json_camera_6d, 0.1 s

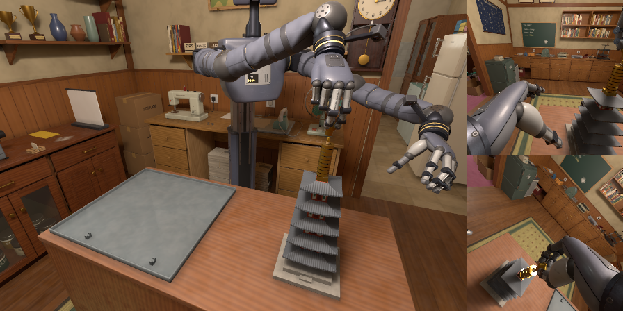R 212 -74 495, 1 90 43, -12 42 -90, 10, tips 15 34 123, 23 59 125, 2 60 125, -10 43 56, -22 42 51. L 424 47 562, -66 74 11, -1 -16 99, 96, tips 15 12 123, 21 -106 124, 4 -106 125, -13 -107 122, -28 -104 102. Base. Camera 580, -1 -91 -42
{"right": {"position": [0.212, -0.074, 0.495], "rotation": [0.992, 0.044, -0.117, -0.124, 0.423, -0.897], "gripper": 0.010, "thumb": [0.015, 0.034, 0.123], "index": [0.023, 0.059, 0.125], "middle": [0.002, 0.060, 0.125], "ring": [-0.010, 0.043, 0.056], "little": [-0.022, 0.042, 0.051]}, "left": {"position": [0.424, 0.047, 0.562], "rotation": [-0.752, -0.650, -0.109, -0.007, -0.157, 0.988], "gripper": 0.096, "thumb": [0.015, 0.012, 0.123], "index": [0.021, -0.106, 0.124], "middle": [0.004, -0.106, 0.125], "ring": [-0.013, -0.107, 0.122], "little": [-0.028, -0.104, 0.102]}, "base": [0.000, 0.000, 0.000]}

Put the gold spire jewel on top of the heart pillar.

{"right": {"position": [0.211, -0.073, 0.495], "rotation": [0.992, 0.040, -0.116, -0.122, 0.424, -0.897], "gripper": 0.000, "thumb": [0.019, 0.065, 0.109], "index": [0.020, 0.042, 0.118], "middle": [0.005, 0.043, 0.116], "ring": [-0.010, 0.044, 0.055], "little": [-0.021, 0.042, 0.051]}, "left": {"position": [0.423, 0.047, 0.563], "rotation": [-0.752, -0.650, -0.108, -0.007, -0.157, 0.988], "gripper": 0.096, "thumb": [0.015, 0.012, 0.123], "index": [0.021, -0.106, 0.124], "middle": [0.004, -0.106, 0.125], "ring": [-0.013, -0.107, 0.122], "little": [-0.028, -0.104, 0.102]}, "base": [0.000, 0.000, 0.000]}
